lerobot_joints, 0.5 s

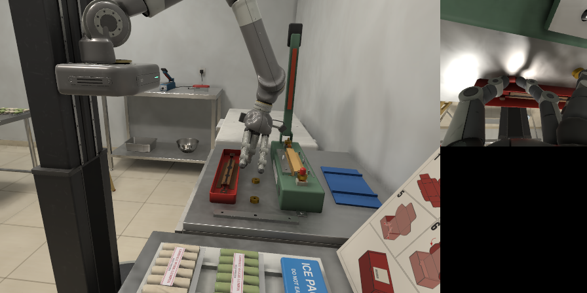R joints -34 54 -21 108 16 45 65, 473 109 26, -25 -9 -97, 13 -99 6, 13, tips 0 -21 176, 30 125 157, 0 15 178, -30 125 157. Torso joints 944. Base. Camera 471 -794 366, -9 94 -32, 99 11 3
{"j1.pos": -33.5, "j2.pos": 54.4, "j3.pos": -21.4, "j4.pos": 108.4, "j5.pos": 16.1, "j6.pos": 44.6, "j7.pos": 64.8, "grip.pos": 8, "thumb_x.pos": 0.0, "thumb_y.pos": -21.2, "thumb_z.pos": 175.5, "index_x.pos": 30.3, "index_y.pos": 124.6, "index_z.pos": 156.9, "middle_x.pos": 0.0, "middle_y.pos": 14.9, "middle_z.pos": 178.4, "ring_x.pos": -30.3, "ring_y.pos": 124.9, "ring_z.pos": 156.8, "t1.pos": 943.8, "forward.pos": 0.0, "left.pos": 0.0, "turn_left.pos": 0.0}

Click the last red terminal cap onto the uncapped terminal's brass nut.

{"j1.pos": -34.3, "j2.pos": 53.5, "j3.pos": -22.2, "j4.pos": 108.7, "j5.pos": 15.2, "j6.pos": 45.6, "j7.pos": 65.3, "grip.pos": 0, "thumb_x.pos": 0.0, "thumb_y.pos": -16.7, "thumb_z.pos": 173.6, "index_x.pos": 30.3, "index_y.pos": 116.2, "index_z.pos": 163.7, "middle_x.pos": 0.0, "middle_y.pos": 5.9, "middle_z.pos": 174.8, "ring_x.pos": -30.3, "ring_y.pos": 115.2, "ring_z.pos": 165.0, "t1.pos": 943.5, "forward.pos": -0.1, "left.pos": 0.0, "turn_left.pos": 0.0}
